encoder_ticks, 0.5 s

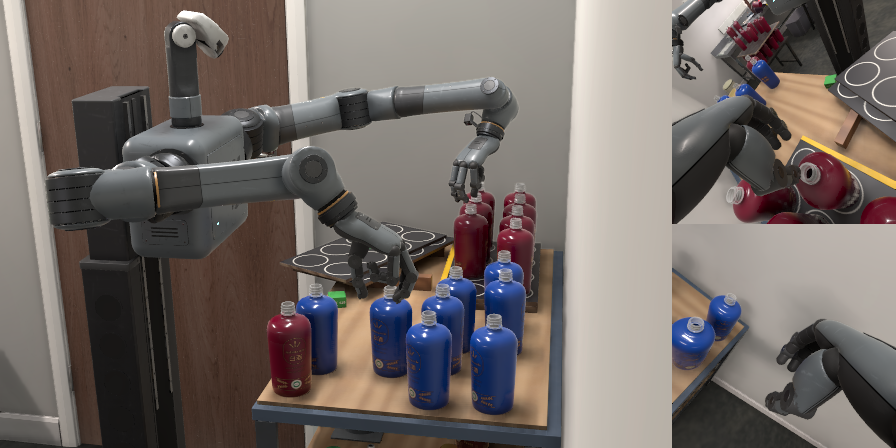R joints -31 101 37 120 84 -58 33, 519 -409 282, 0 0 -100, 100 0 0, 40, tips 17 18 124, 26 75 125, 6 75 124, -13 40 67. L joints 80 62 -65 57 128 -107 -101, 597 330 242, 0 0 -100, 51 86 0, 34, tips 17 -23 123, 26 -75 124, 6 -72 124, -13 -42 60. Torso joints 609. Base. Camera 756 -1727 803, -22 93 -29, 98 22 -3
1701,3193,2470,3416,3008,1385,2421,40,17,18,124,26,75,125,6,75,124,-13,40,67,2954,2756,1313,2698,3500,827,904,34,17,-23,123,26,-75,124,6,-72,124,-13,-42,60,609,0,0,2048

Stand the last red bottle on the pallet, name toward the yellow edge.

1700,3193,2470,3416,3007,1386,2422,40,17,18,124,26,75,125,6,76,125,-13,40,67,2942,2915,1308,3134,3574,1120,1259,39,16,-19,124,26,-75,125,6,-74,124,-13,-40,66,609,0,0,2048
